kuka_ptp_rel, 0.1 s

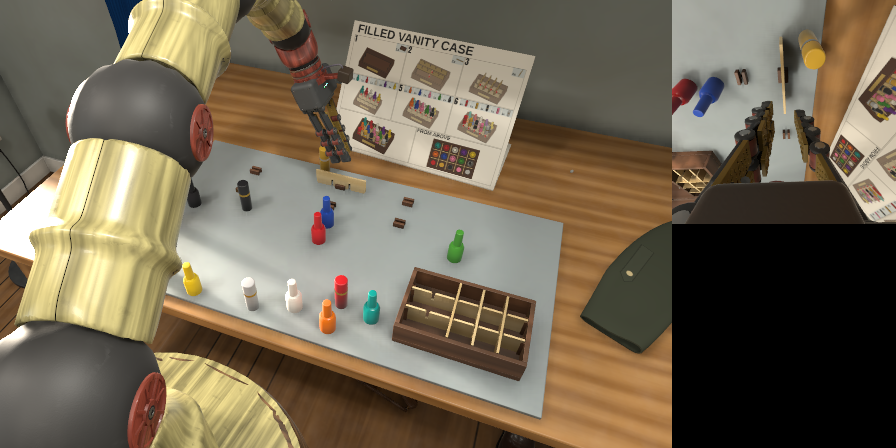R joints -19 65 3 60 -25 60 -62, 781 156 121, 4 -38 -92, 100 10 0, 26. Torso joints 314. Base. Camera -22 -247 820, 61 32 -72, 45 -89 -1

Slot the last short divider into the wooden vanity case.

PTP_REL {A1 -0.07, A2 0.73, A3 0.19, A4 -0.42, A5 -0.11, A6 -0.41, A7 0.30}
